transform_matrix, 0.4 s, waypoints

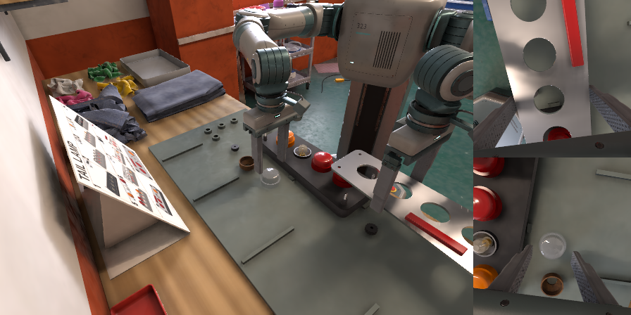R 742 -30 80, 0 0 -100, 96 -27 0, 68. L 695 263 106, 0 0 -100, 95 -31 0, 122. Base. Camera 1211 284 546, -58 -53 -62, -64 77 -7
right matrix: 0.270 0.963 -0.002 0.742 0.963 -0.270 -0.003 -0.030 -0.004 -0.001 -1.000 0.080; gripper: 0.068
left matrix: 0.311 0.950 0.001 0.695 0.950 -0.311 -0.001 0.263 -0.001 0.001 -1.000 0.106; gripper: 0.122
base: 0.000 0.000 0.000

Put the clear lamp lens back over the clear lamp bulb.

right matrix: 0.270 0.963 -0.003 0.743 0.963 -0.270 -0.002 -0.029 -0.003 -0.002 -1.000 0.044
left matrix: 0.311 0.950 0.002 0.695 0.950 -0.311 0.002 0.263 0.002 0.001 -1.000 0.106; gripper: 0.112
